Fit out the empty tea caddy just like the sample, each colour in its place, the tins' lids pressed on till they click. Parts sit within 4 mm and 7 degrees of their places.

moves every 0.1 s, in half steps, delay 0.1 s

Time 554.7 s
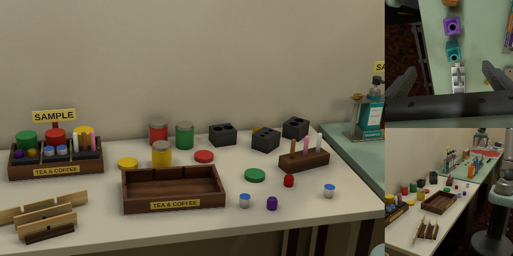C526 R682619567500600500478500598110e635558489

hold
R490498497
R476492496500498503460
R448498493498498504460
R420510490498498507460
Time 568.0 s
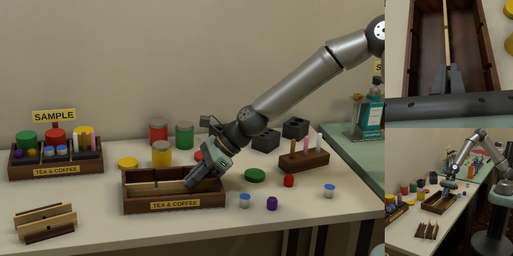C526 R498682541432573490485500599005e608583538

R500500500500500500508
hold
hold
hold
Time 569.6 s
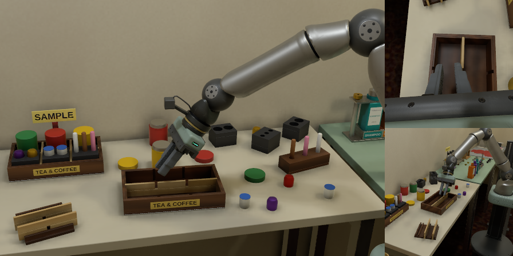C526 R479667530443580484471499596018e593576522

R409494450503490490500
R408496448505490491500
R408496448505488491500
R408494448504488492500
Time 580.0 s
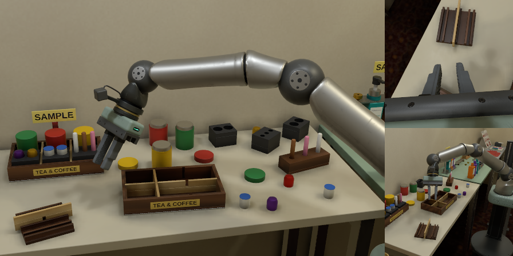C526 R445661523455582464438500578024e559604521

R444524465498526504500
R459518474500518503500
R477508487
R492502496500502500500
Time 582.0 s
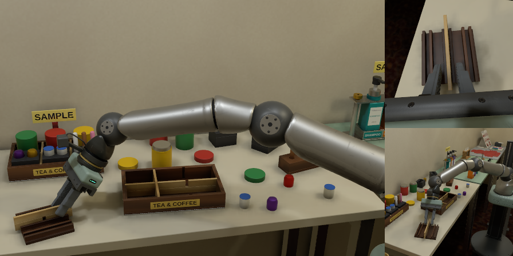C526 R423682510444578471453500589024e543624510

R500500500
hold
hold
hold
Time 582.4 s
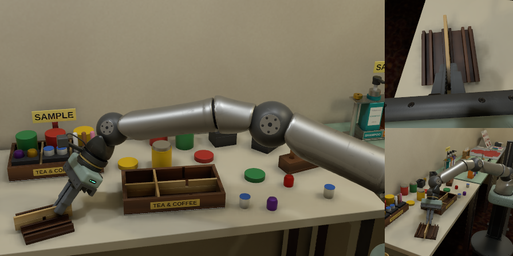C526 R423682510444578471453500588005e543624510

hold
R500474500500496500500
R504448499500488500500
R517438505500478500500
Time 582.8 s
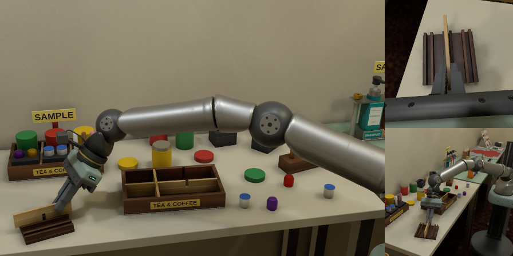C526 R423678510445578469451500587005e543624510

R533446512500468500500
R554462526500462500500
R570478534500462500500
R581490540499462498500
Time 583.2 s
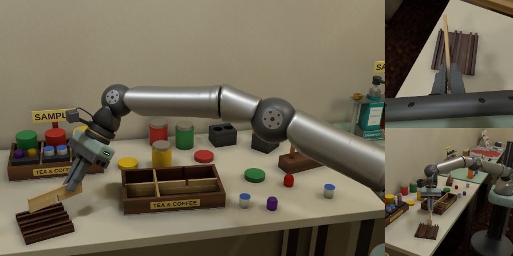C526 R432668514454578457431499573005e545623513

R588496543499462498500
R590502546500462500500
R591500547500462500500
R590500546499462498500
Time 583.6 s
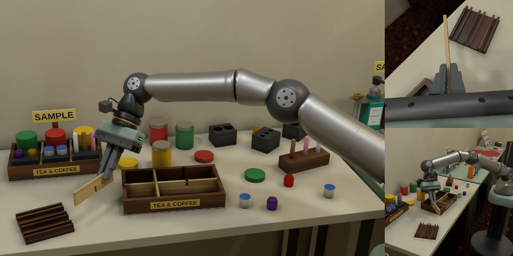C526 R451667524468578446414499550005e554617525

R590500546500462497500
R591500547502462499500
R590500546500462500500
R590502549500462500500
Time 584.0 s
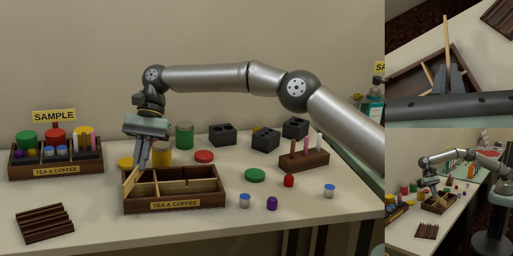C526 R471667534485578439403499523005e562614533

R590502549499462498500
R590500549500464497500
R582502545502466499500
R559514532500474500500
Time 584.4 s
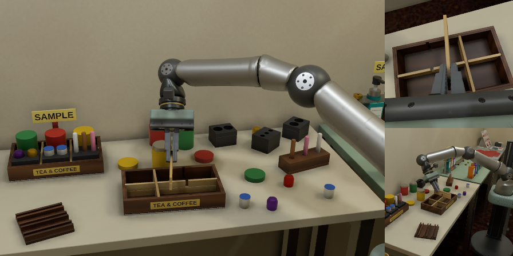C526 R491667545503578437400500496005e568613539

R533526519500484500500
R513522507
R504510502
R500504500
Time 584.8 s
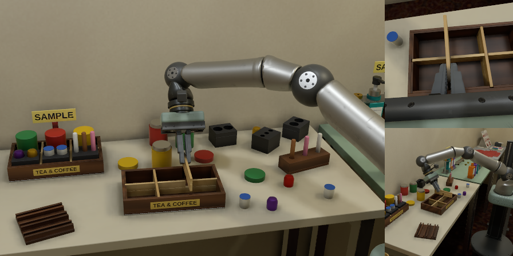C526 R497671548509578438401499485005e571614542

hold
hold
hold
R500504500
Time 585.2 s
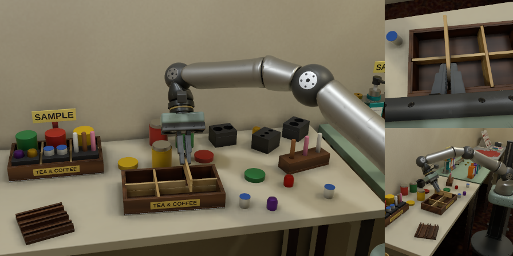C526 R497672548509578438401499485005e571614542

R500506500499500498500
R500508500
R500510500
R500512500
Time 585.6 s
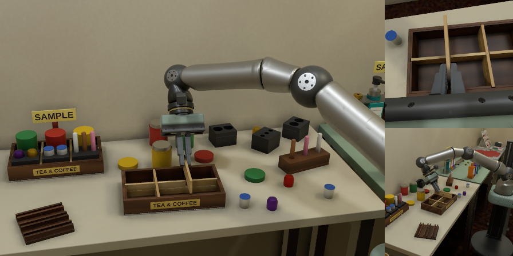C526 R497673548509577437401500485005e571615542

R500512500
R500512500
R500510500
R500510500
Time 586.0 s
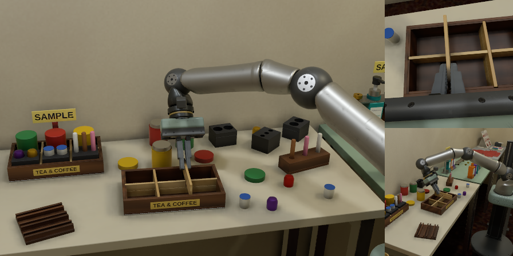C526 R497676548509577437401500485005e570616542

R500510500
R500512500
R500512500
R500512500
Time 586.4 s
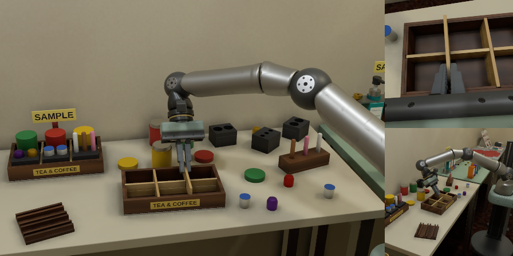C526 R497678548509577437401500485005e570616543

R500510500
R500510500
R500512500
R500512500
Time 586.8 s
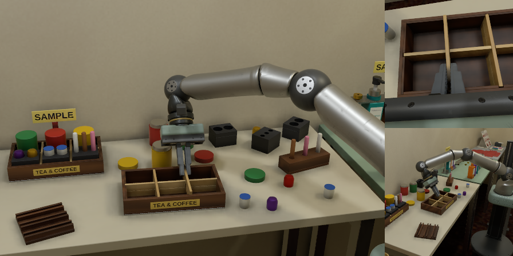C526 R497681548509577437401500485005e570617543

R500510500
R500506500
hold
hold
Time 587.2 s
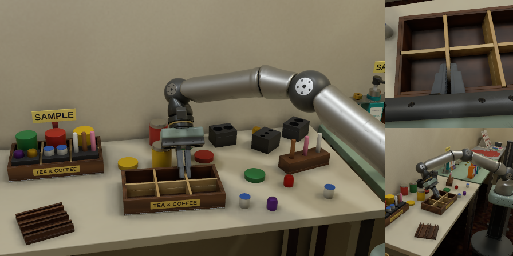C526 R497682548509577437401500485005e570618544

R499500498500500500510
R499500498500500500508
R500500500
hold
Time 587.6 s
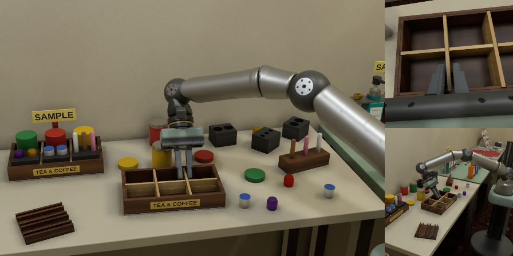C526 R497682548509577437401500485013e570618543

hold
hold
R498474501506506498500
R501446504513514497500
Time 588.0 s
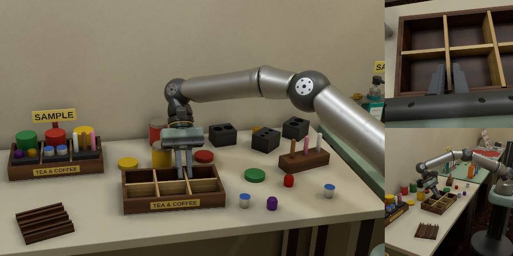C526 R497682548509578438401501486013e570618544

R514430514517520496500
R529434530521526494540e545428489
R551458551523528494540e557432495
R569484568523526494540e562440497
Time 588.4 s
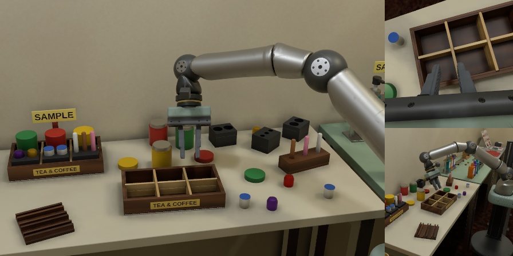C526 R502668553502586449400505503043e577605541

R578500576522526493522
R578504576522526493500
R581506576521526494500
R582506578522524495500
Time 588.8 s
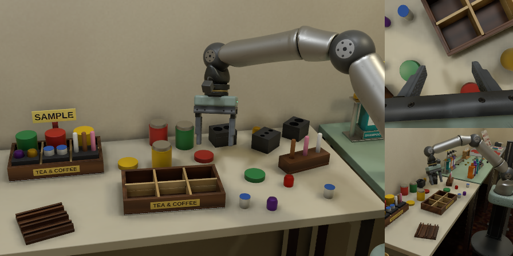C526 R519668570498593464403507524076e590593540

R582506578523524494500
R581506576522526493500
R582506578521526494500
R582506578521526494500
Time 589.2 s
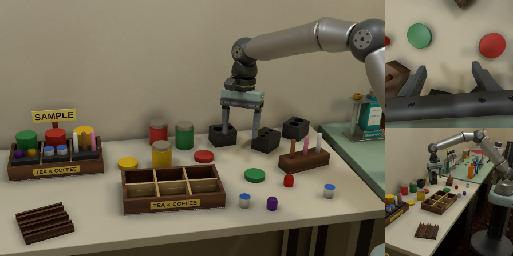C526 R537669587497598481410506544076e600586538

R582504578522524493500
R579504573521524494500
R564504561516518495500
R546502542510512497500
